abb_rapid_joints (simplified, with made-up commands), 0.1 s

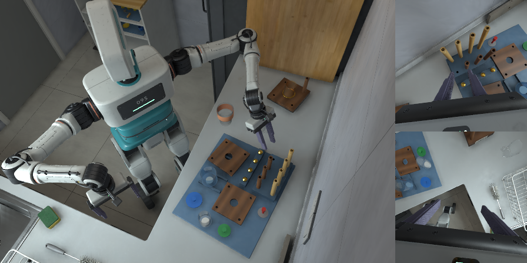R joints 121 55 -103 104 110 -98 49, 429 -272 1095, 0 0 -100, 0 -100 0, 128. L joints 98 78 -104 115 -109 67 -132, 489 394 948, 41 6 -91, 12 -99 -1, 42. Torso joints 382. Base. Camera 981 -167 2198, -49 23 -84, 55 83 -10
T_ROB_R: MoveAbsJ [121.0,54.5,-102.6,103.8,110.3,-98.3,48.8], v10, fine, tool0;
T_ROB_R: g_MoveTo 128.0;
T_ROB_L: MoveAbsJ [98.3,78.4,-103.7,115.1,-109.2,67.3,-132.1], v10, fine, tool0;
T_ROB_L: g_MoveTo 41.6;
Set_torso [382.1];
Set_base [0.0,0.0,0.0];

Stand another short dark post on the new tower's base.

T_ROB_R: MoveAbsJ [121.0,54.5,-102.6,103.9,110.3,-98.2,48.9], v10, fine, tool0;
T_ROB_L: MoveAbsJ [98.2,73.9,-106.7,112.7,-110.1,63.6,-131.6], v300, fine, tool0;
